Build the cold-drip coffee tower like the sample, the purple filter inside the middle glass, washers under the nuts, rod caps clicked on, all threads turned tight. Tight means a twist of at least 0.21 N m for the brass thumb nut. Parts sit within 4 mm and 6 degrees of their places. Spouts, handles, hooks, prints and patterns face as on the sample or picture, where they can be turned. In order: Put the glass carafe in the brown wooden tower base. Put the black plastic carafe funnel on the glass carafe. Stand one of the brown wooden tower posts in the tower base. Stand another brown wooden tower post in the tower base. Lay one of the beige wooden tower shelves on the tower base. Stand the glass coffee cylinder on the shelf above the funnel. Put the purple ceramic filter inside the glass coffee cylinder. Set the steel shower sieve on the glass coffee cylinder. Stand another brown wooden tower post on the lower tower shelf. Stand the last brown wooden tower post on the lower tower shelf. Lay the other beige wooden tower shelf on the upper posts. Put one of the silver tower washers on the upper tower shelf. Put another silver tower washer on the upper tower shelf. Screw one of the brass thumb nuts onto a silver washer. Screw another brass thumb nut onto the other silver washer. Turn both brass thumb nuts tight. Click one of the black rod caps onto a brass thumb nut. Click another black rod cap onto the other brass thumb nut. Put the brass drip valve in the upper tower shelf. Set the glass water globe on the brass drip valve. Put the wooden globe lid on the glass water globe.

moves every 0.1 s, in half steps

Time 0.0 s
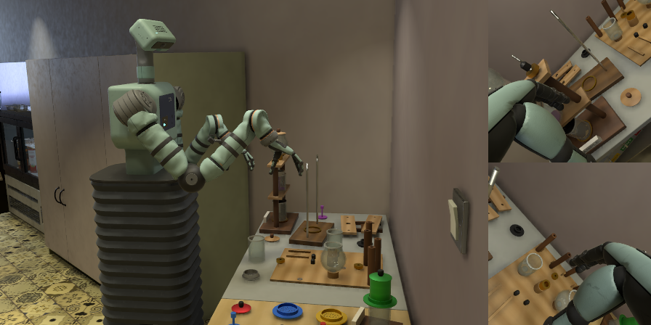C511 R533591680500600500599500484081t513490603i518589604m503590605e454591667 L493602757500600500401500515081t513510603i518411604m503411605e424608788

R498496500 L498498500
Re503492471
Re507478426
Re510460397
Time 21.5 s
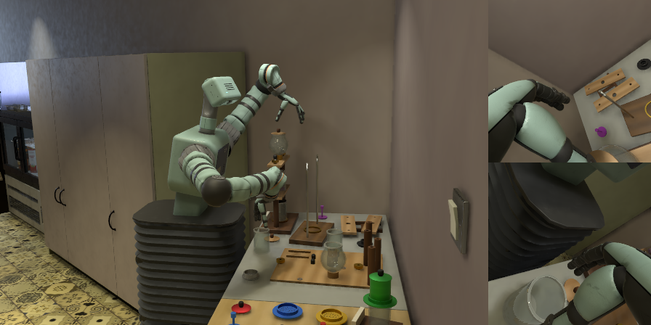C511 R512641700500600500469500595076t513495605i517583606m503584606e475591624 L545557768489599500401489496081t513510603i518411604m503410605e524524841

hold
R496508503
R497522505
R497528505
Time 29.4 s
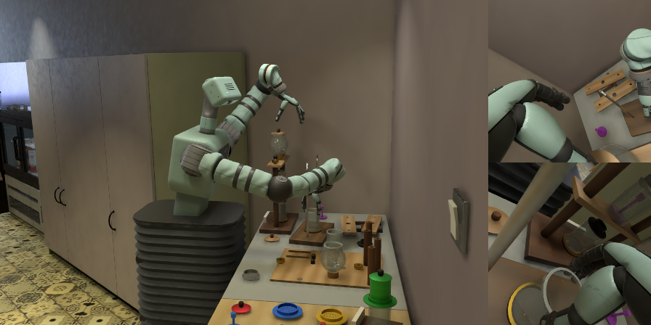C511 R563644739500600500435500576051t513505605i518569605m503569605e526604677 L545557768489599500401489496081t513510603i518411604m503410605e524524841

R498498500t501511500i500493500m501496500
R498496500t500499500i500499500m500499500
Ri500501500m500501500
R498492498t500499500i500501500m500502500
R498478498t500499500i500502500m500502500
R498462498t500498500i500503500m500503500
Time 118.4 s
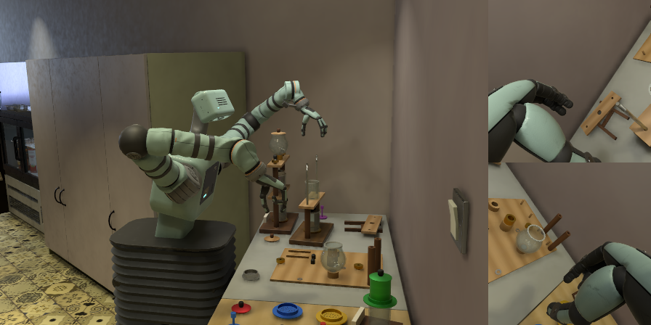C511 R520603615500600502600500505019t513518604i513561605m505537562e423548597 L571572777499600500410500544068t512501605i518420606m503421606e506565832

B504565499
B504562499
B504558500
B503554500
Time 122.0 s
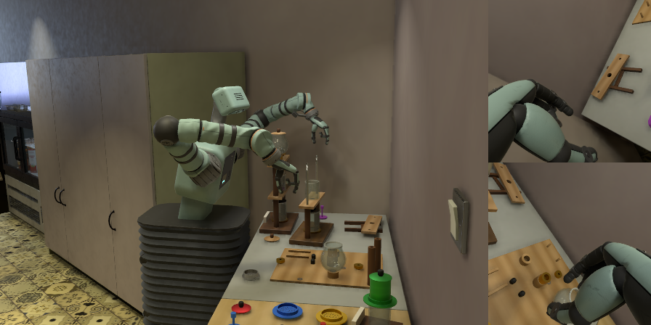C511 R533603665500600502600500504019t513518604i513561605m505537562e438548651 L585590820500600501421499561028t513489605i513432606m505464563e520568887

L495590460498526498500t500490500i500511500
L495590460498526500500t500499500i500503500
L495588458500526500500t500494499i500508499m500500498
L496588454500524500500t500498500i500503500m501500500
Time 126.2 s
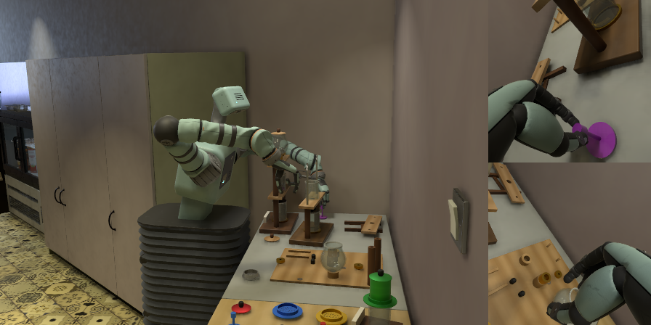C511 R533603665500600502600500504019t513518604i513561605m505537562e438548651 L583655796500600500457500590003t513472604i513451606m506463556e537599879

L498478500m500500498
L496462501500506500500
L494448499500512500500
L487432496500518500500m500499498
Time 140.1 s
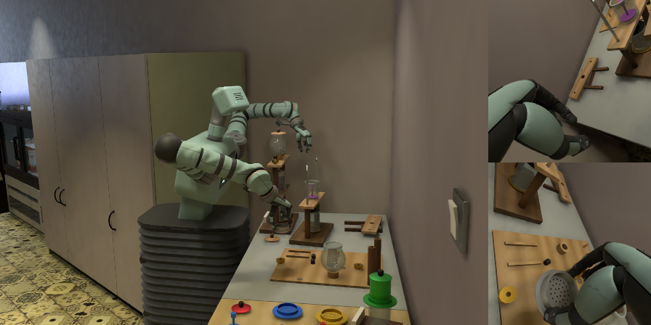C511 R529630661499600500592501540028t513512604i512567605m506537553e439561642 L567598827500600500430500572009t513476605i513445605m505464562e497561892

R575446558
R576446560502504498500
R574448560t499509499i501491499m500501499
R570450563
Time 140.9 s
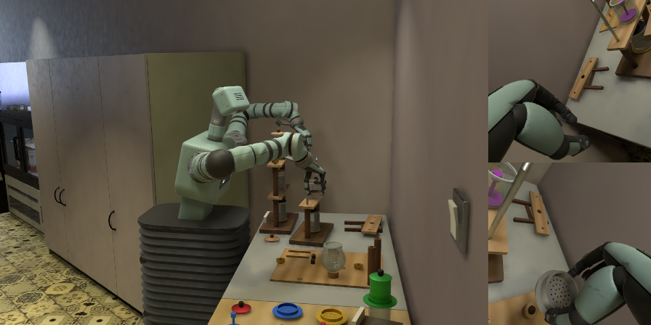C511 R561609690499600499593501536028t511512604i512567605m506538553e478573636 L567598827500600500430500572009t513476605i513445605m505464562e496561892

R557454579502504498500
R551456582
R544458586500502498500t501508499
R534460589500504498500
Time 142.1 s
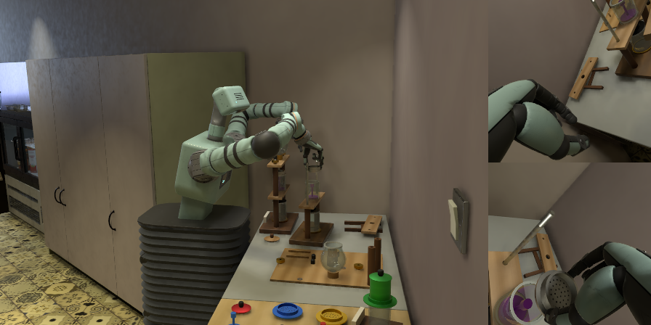C511 R564599737501600500595499531028t512512604i513567605m506538553e515563660 L567598827500600500430500572009t513476605i513445605m505464562e496561892

R483532507t502509499i501492499
R494530501
R498516498
hold
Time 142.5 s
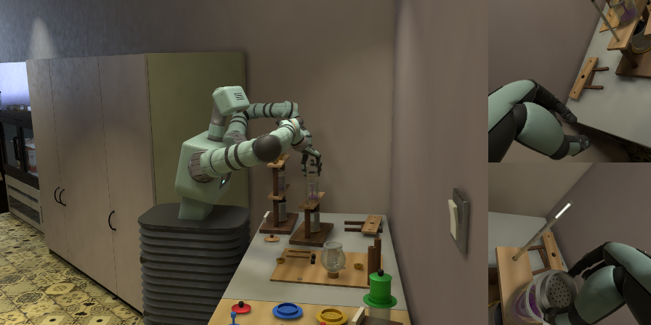C511 R563605738500600500595500531028t513512604i513567605m506538553e516566660 L567598827500600500430500572009t513476605i513445605m505464562e496561892

hold
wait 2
R497498496
R497498494
hold
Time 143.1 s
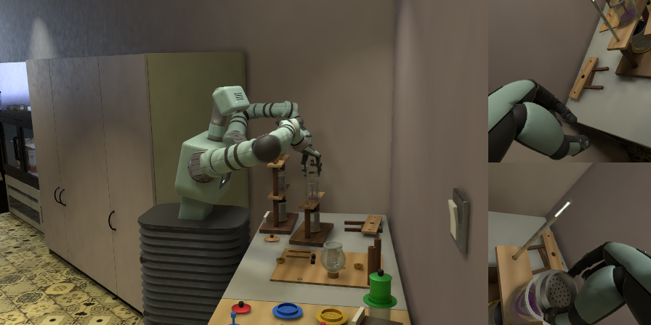C511 R563605738500600500595500531028t513512604i513567605m506538553e515566660 L567598827500600500430500572009t513476605i513445605m505464562e496561892

hold
hold
R498508500
R498516502
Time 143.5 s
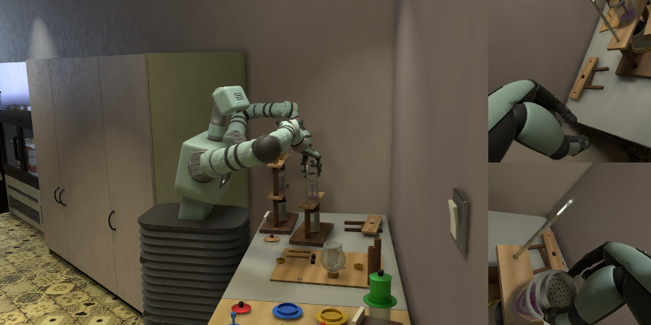C511 R563606738500600500595500531028t513512604i513567605m506538553e515566660 L567598827500600500430500572009t513476605i513445605m505464562e496561892

R498514502
hold
R498500498
hold
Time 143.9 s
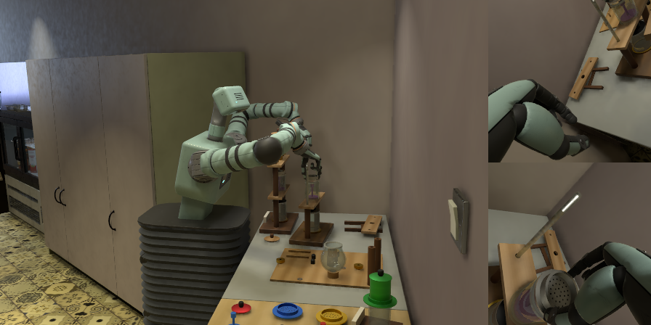C511 R563608738500600500595500531028t513512604i513567605m506538553e516568660 L567598827500600500430500572009t513476605i513445605m505464562e496561892

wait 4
R498498498
R498500498
R498502498
R498506498
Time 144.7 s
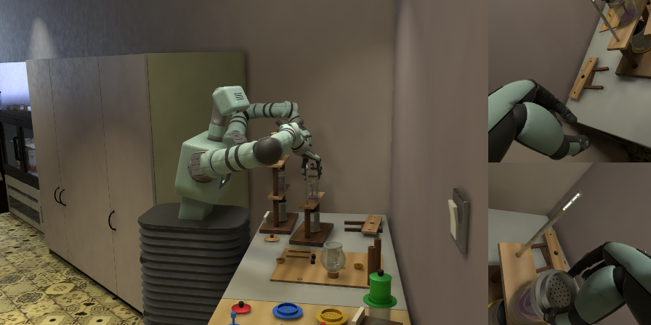C511 R564609738500600500595500531028t513512604i513567605m506538553e516568660 L567598827500600500430500572009t513476605i513445605m505464562e496561892

R498508498
R498504498
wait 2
Rt500504500i500496500
R498496498t500499500i500499500
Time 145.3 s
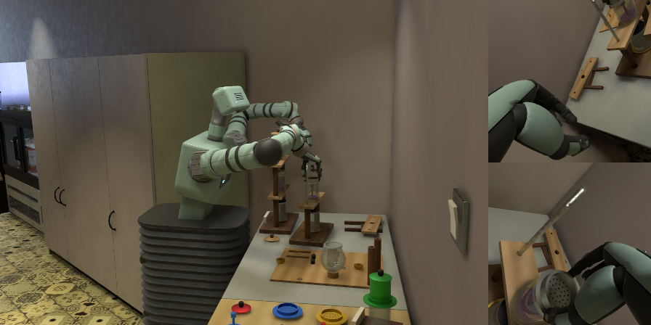C511 R564610738500600500595500531029t513511604i513567605m506538553e516569660 L567598827500600500430500572009t513476605i513445605m505464562e496561892

R498494498i500501500
R498492498t500499500i500502500
R498480498t500498500i500502500
R498466498t500497500i500503500
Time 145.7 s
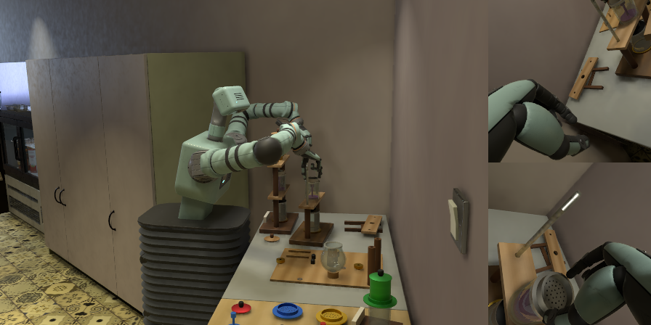C511 R564607738500600500595500531032t513509604i513570605m506538553e516568660 L567598827500600500430500572009t513476605i513445605m505464562e496561892

R503456495502504502500t500494500i500505500m500499504
R510454488504510501500m500498506
R521464472506512501500m500498506
R531476458508514501500m500500505
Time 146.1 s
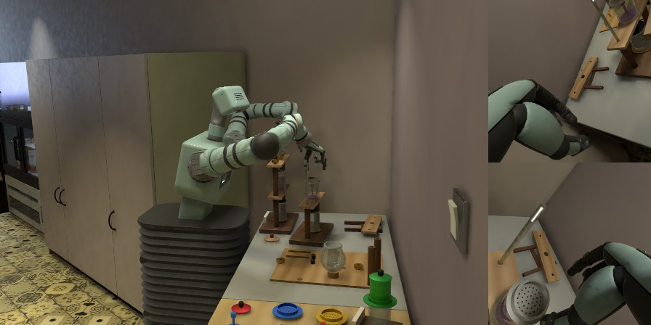C511 R568599734499600504597500524038t512504604i513574605m506536559e514564659 L567598827501600500430500572009t513476605i513445605m505464562e496561892

R540486438511516502500m500501504
R545494421511518502500
R545504411510522500500
R542508405512522500500
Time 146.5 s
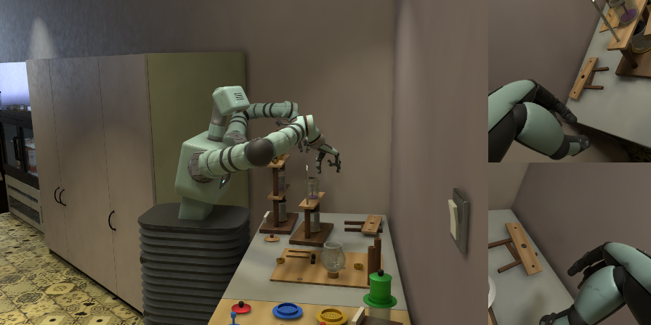C511 R578599717499599513600500509039t513504604i513574605m506537562e509568653 L567598827500600500430500572009t513476605i513445605m505464562e496561892

R538512404512522500500
R535514402512522500500
R533516403512520498500
R529518403512520498500
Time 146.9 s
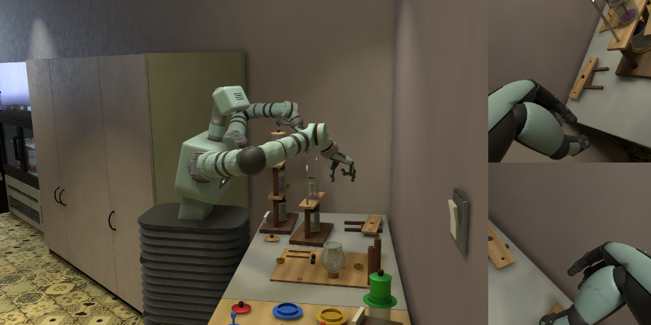C511 R587603696501597522600500494039t513504604i513574605m506537562e502573647 L567598827501600500430500572009t513476605i513445605m505464562e496561892

R527518402512520498500
R525520402512520498500
R523522402511520496500
R523522400509520496500
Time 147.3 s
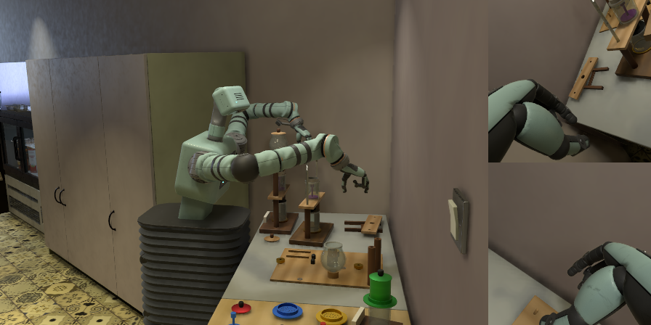C511 R593608675507595531598500479039t513504604i513574605m506537562e498578643 L567598827501600500430500572009t513476605i513445605m505464562e496561892

R521524401509518496500
R519528403509518496500
R517530403509518496500
R516532406509518494500
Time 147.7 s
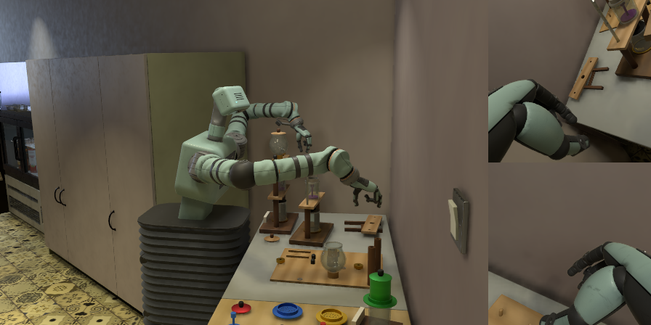C511 R598615653513592537594500466039t513504604i513574605m506537562e496583641 L567598827501600500430500572009t513476605i513445605m505464562e496561892

R513536414509518494500
R511540423509516494500
R507540440508512497500e511522506
R503540461504510497500
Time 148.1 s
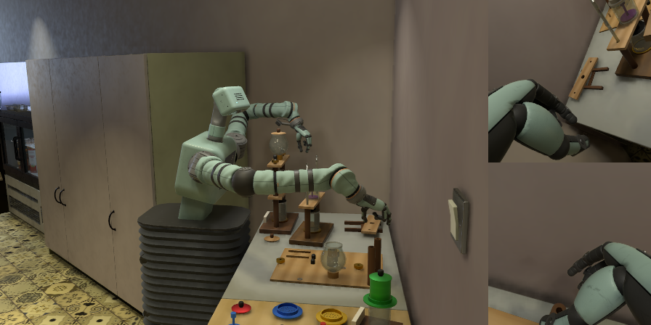C511 R601624638520589541590501456039t513504604i513574605m506537562e498589642 L567598827500600500430500572009t513476605i513445605m505464562e496561892

R500532480502506498500
R499526494
R498514500500502498500
hold
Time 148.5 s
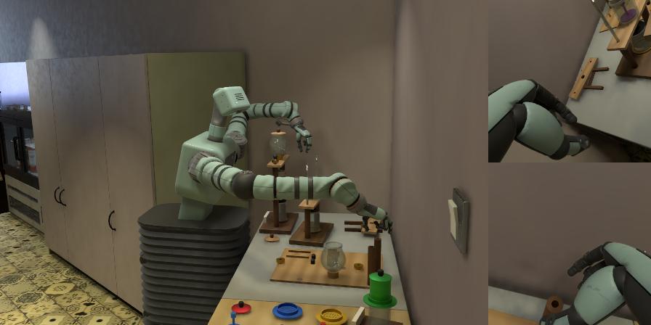C511 R601629636522588542589500454039t513504604i513574605m506537562e498592642 L567598827501600500430500572009t513476605i513445605m505464562e496562892

R498498502500500500500
hold
R498496500
R496498501t500503500i500497500
R496508503t500509500i500491500
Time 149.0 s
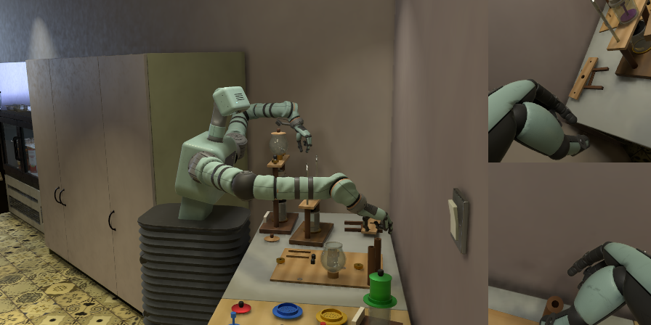C511 R601630636522588542589500454039t513504604i513574605m506537562e498592642 L567598827500600500430500572009t513476605i513445605m505464562e496562892

R497518505t500504500i500495500
R497526505t500505500i500496500
R498532502t500501500i500498500
R498532502t500504500i500495500
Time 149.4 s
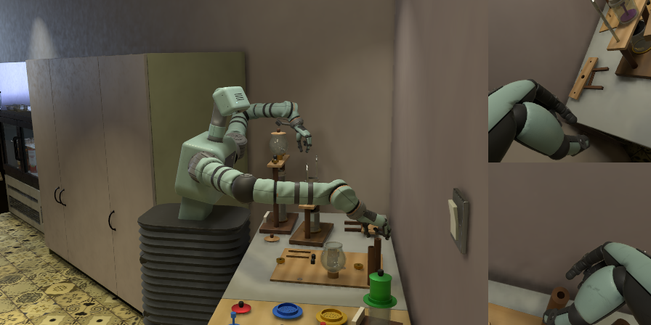C511 R601636637521588542589500455029t513510604i513567605m506537562e498595642 L567598827500600500430500572009t513476605i513445605m505464562e496562892

R498526500t500504500i500495500
R496520501t500504500
R496514501t500501500i500499500
Rt500504500i500495500
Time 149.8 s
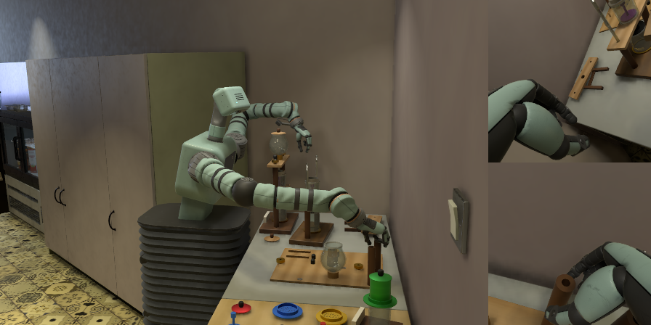C511 R601641637522588542589500454023t513514604i513563605m506537562e498597642 L567598827500600500430500572009t513476605i513445605m505464562e496562892

Rt500501500i500499500
R498496502t500503500i500497500
Rt500501500i500502500
hold
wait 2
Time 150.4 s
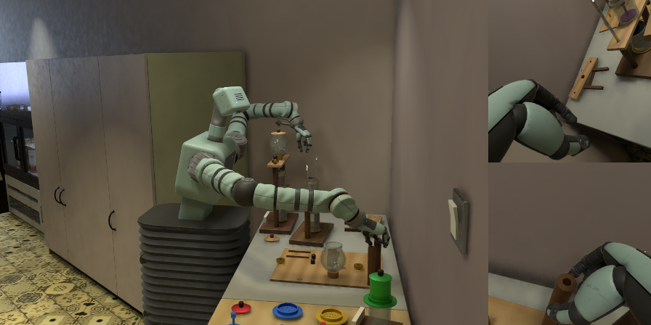C511 R601641637522588542589500454021t513516604i513562605m506537562e498597642 L567598827500600500430500572009t513476605i513445605m505464562e496562892

R498496502
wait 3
R496496501t500505500i500494500
R496496499t500511500i500489500
Rt500504499i500496499
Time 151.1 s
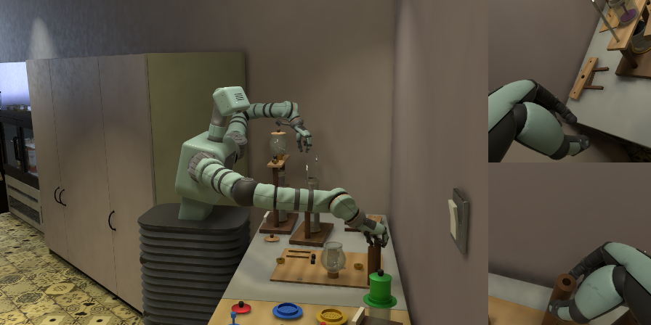C511 R601641637522588542589500454011t513523605i513555606m506537562e498597642 L567598827500600500430500572009t513476605i513445605m505464562e496562892

Rt499500500i500498500
Rt500501499i500496499
Rt500506499i501492498m500500499
Rt501508499i501491498m500500497
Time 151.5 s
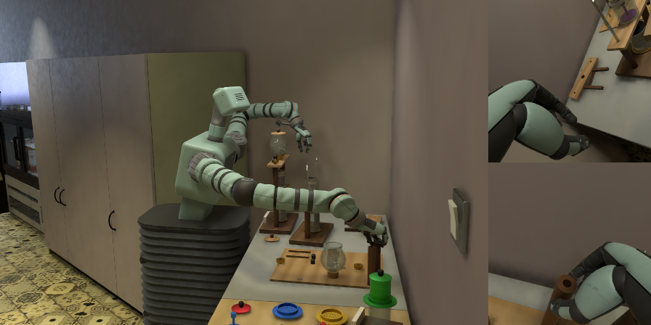C511 R601641637521588542589500454009t513523604i513553605m506537561e498597642 L567598827500600500430500572009t513476605i513445605m505464562e496562892

hold
R498494502m500500497
R498482500t501508498i501493498m500500497
R498468500
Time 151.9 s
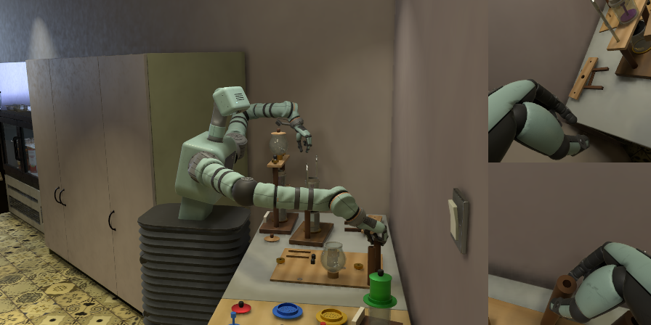C511 R601639637521588542589500454009t513524604i513553605m506537557e498597642 L567598827500600500430500572009t513476605i513445605m505464562e496562892

R498456502m500500497
R496446503
R496434509500496500500
R495426519500494500500i501492498m500500498
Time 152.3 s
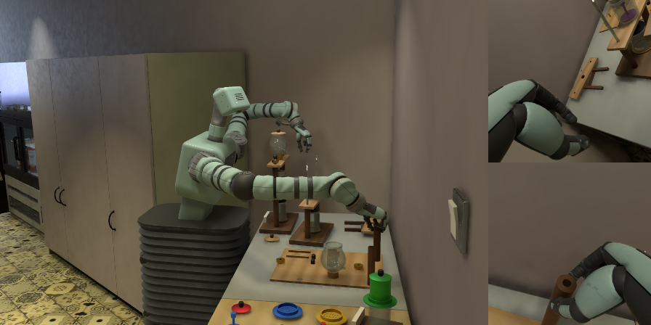C511 R601627638521588542590500456009t513524604i513553605m506537555e497592641 L567598827500600500430500572009t513476605i513445605m505464562e496562892

R494418536500492500500
R491412550500490500500e500458502
R487412561500490500500e500456502
R486414570500490500500
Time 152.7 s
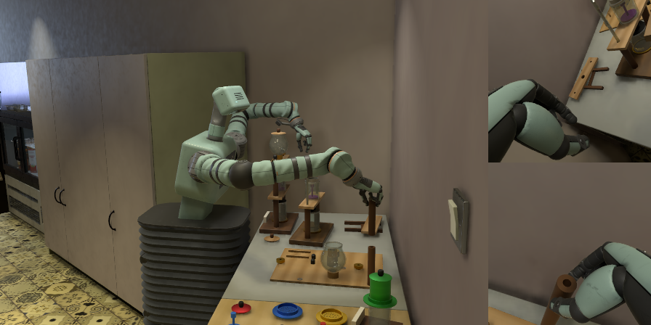C511 R599609649518589543593500462009t513524604i513553605m506537554e496583641 L567598827500600500430500572009t513476605i513445605m505464562e496561892

R485420576502488502500
R486422578502488502500
R484426578500490500500
R482428582500490500500
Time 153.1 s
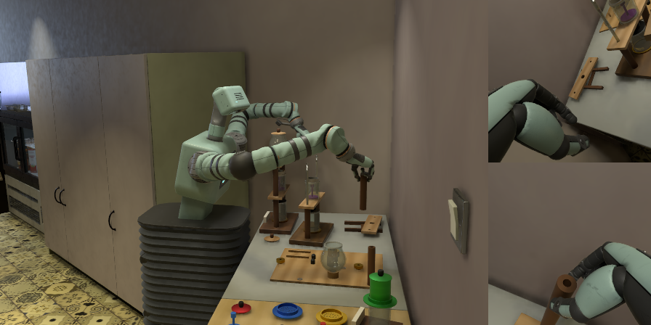C511 R596593666514589544595500469009t513524604i513553605m506537553e496576642 L567598827500600500430500572009t513476605i513445605m505464562e496561892

R481430585500490500500
R481432587500488500500
R481434587502488500500
R481436587502490500500
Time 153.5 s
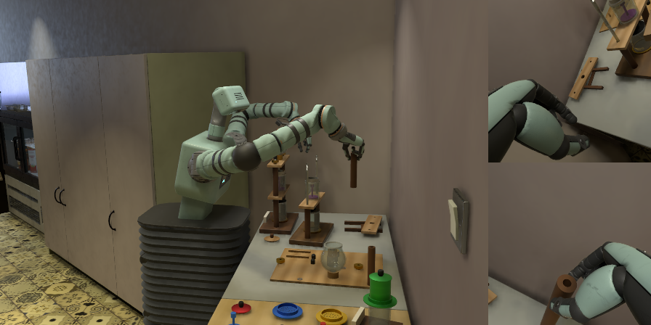C511 R591579686510589545597500477009t513524604i513553605m506537553e499570645 L567598827500600500430500572009t513476605i513445605m505464562e496561892

R479438589500490502500
R477440589500490500500
R476442592500488500500
R476444592500488500500e524464534
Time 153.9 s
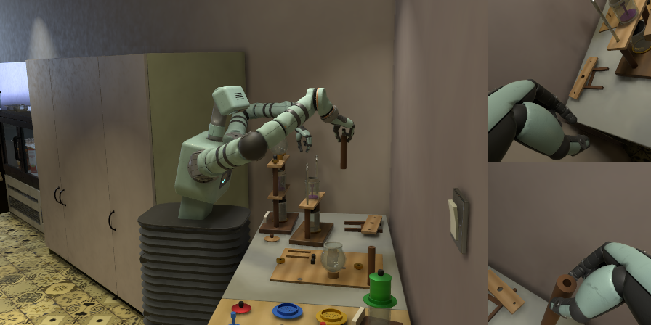C511 R587566706506589545599501485009t513524604i513553605m506537553e504562651 L567598827500600500430500572009t513476605i513445605m505464562e496561892

R476446592502490500500e523458539
R476448592502490500500e525466540
R474450594500490500500
R474452594500490500500
